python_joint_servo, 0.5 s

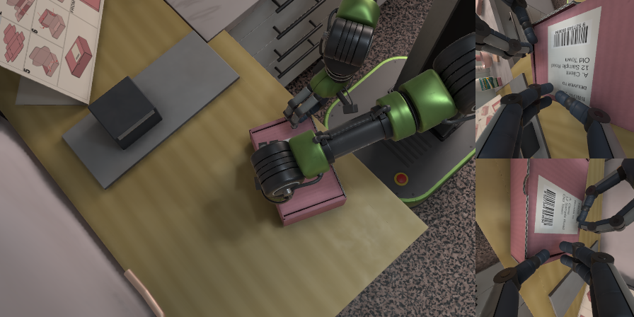R joints -30 -8 104 -3 -92 36, 471 -72 971, 70 -9 -71, 71 -9 70, 15, tips 0 -16 145, 12 16 146, -12 15 146. L joints -19 33 49 1 -83 -102, 573 -46 969, -33 -57 -75, 38 65 -66, 3, tips 0 9 145, 12 -11 147, -12 -11 146. Torso joints 816. Base. Camera 773 223 1996, -13 -29 -95, -76 64 -9
right.servo_j([-0.517, -0.142, 1.817, -0.048, -1.613, 0.635])
right.gripper.move(0.015)
right.move_thumb(0.000, -0.016, 0.145)
right.move_index(0.012, 0.016, 0.146)
right.move_middle(-0.012, 0.015, 0.146)
left.servo_j([-0.332, 0.580, 0.861, 0.019, -1.443, -1.774])
left.gripper.move(0.003)
left.move_thumb(0.000, 0.009, 0.145)
left.move_index(0.012, -0.011, 0.147)
left.move_middle(-0.012, -0.011, 0.146)
torso.move(0.816)
base.move(0.000, 0.000, 0.000)

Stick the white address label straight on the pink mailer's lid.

right.servo_j([-0.514, -0.141, 1.801, -0.047, -1.606, 0.633])
right.gripper.move(0.035)
right.move_thumb(0.000, -0.037, 0.149)
right.move_index(0.012, 0.015, 0.146)
left.servo_j([-0.285, 0.587, 0.841, 0.017, -1.433, -1.821])
left.gripper.move(0.023)
left.move_thumb(0.000, 0.029, 0.150)
torso.move(0.815)
